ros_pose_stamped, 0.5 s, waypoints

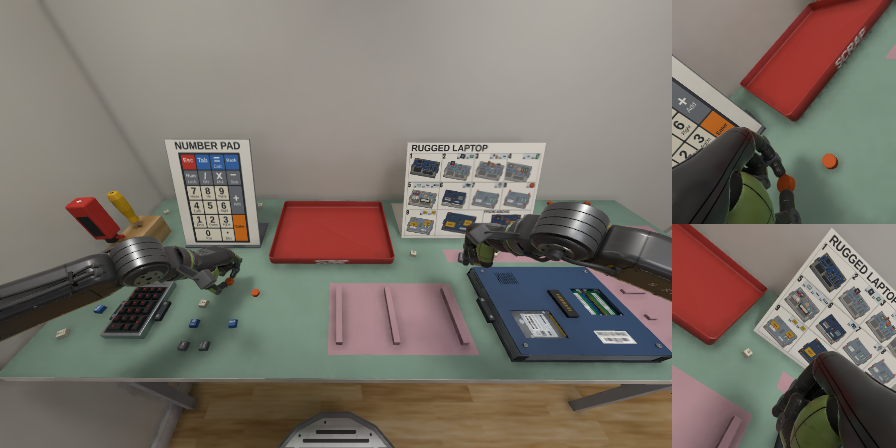R 430 -303 909, -1 0 -100, 100 -1 -1, 0, tips 21 44 80, 17 46 124, 6 43 75, -10 41 66, -23 39 59. L 425 269 831, -2 1 -100, -94 34 2, 6, tips 18 -31 107, 18 -61 108, 6 -44 67, -10 -42 59, -21 -40 54. Base. Head 0 42. Camera 105 0 1319, 74 0 -67, 0 -100 0
right_pose: {position: {x: 0.4303, y: -0.3028, z: 0.9089}, orientation: {x: -0.711, y: -0.703, z: 0.001, w: 0.004}}
right_gripper: {position: 0.0000}
right_thumb: {thumb_x: 0.0211, thumb_y: 0.0441, thumb_z: 0.0802}
right_index: {index_x: 0.0174, index_y: 0.0463, index_z: 0.1240}
right_middle: {middle_x: 0.0060, middle_y: 0.0434, middle_z: 0.0746}
right_ring: {ring_x: -0.0103, ring_y: 0.0407, ring_z: 0.0662}
right_little: {little_x: -0.0225, little_y: 0.0386, little_z: 0.0594}
left_pose: {position: {x: 0.4253, y: 0.2695, z: 0.8311}, orientation: {x: 0.575, y: -0.818, z: -0.007, w: 0.006}}
left_gripper: {position: 0.0065}
left_thumb: {thumb_x: 0.0179, thumb_y: -0.0314, thumb_z: 0.1065}
left_index: {index_x: 0.0184, index_y: -0.0614, index_z: 0.1077}
left_middle: {middle_x: 0.0061, middle_y: -0.0443, middle_z: 0.0667}
left_ring: {ring_x: -0.0102, ring_y: -0.0417, ring_z: 0.0594}
left_little: {little_x: -0.0212, little_y: -0.0403, little_z: 0.0540}
base: {forward: 0.0000, left: 0.0000, turn_left: 0.000}
head: {pan: 0.000, tilt: 0.734}

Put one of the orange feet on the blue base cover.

right_pose: {position: {x: 0.4299, y: -0.3021, z: 0.9093}, orientation: {x: -0.711, y: -0.703, z: 0.002, w: 0.003}}
right_thumb: {thumb_x: 0.0215, thumb_y: 0.0443, thumb_z: 0.0810}
right_index: {index_x: 0.0170, index_y: 0.0482, index_z: 0.1248}
right_middle: {middle_x: 0.0061, middle_y: 0.0436, middle_z: 0.0746}
right_ring: {ring_x: -0.0103, ring_y: 0.0400, ring_z: 0.0668}
right_little: {little_x: -0.0225, little_y: 0.0384, little_z: 0.0601}
left_pose: {position: {x: 0.4250, y: 0.2700, z: 0.8309}, orientation: {x: 0.575, y: -0.818, z: -0.006, w: 0.006}}
left_gripper: {position: 0.0000}
left_thumb: {thumb_x: 0.0184, thumb_y: -0.0343, thumb_z: 0.1054}
left_index: {index_x: 0.0189, index_y: -0.0582, index_z: 0.1064}
left_middle: {middle_x: 0.0061, middle_y: -0.0444, middle_z: 0.0667}
left_ring: {ring_x: -0.0104, ring_y: -0.0420, ring_z: 0.0592}
left_little: {little_x: -0.0208, little_y: -0.0397, little_z: 0.0544}
base: {forward: 0.0010, left: -0.0479, turn_left: 0.002}
